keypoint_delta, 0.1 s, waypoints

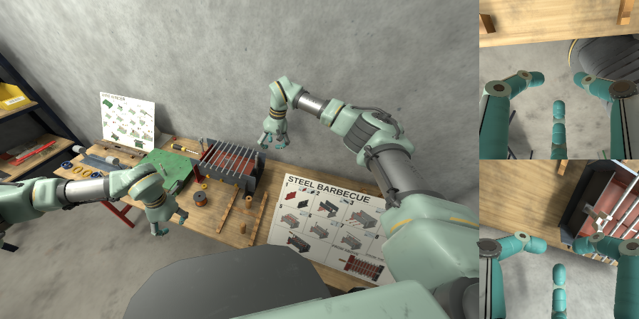R 131 471 538, -2 100 1, -88 -2 48, 36, tips 0 -26 132, 22 13 132, -22 13 132. L -241 565 246, -1 100 0, 100 1 8, 44, tips 0 30 147, 26 -15 147, -26 -15 146. Base. Camera 1522, -1 72 70, 100 1 0

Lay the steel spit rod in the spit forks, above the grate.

R485501505503500500503501500t500501501i501501500m500500500 L487505505505499500496500498t500500500i500500500m500500500 B495481481
